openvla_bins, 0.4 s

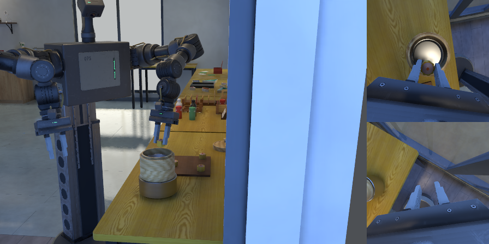R -422 109 1235, 18 98 1, -81 15 -57, 34. L -90 75 1445, -15 99 -3, -86 -12 49, 32. Camera 1382, 0 -97 -25

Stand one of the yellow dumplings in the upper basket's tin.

128 128 128 128 128 128 78 128 152 134 130 129 128 73
